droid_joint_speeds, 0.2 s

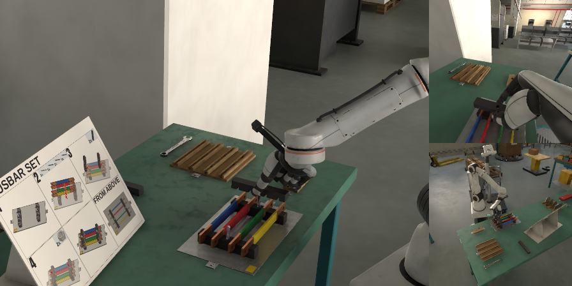R joints -50 -8 132 -77 80 138, 472 183 952, 51 13 -85, 30 -95 3, 8, tips 22 45 177, 22 85 178, 10 64 89, -15 61 79, -31 59 72. Torso joints 413. Base. Camera -545 1387 1772, 64 -65 -41, -70 -72 4

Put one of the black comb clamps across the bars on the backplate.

[0.05, -0.01, 0.02, 0.06, -0.09, 0.01, 1.00, 0.000, 0.000, 0.000, 0.000, 0.000, 0.000, 0.000, 0.000, 0.000, 0.000, 0.000, 0.000, 0.000, 0.000, 0.000, 0.000, 0.000, 0.000, 0.00]
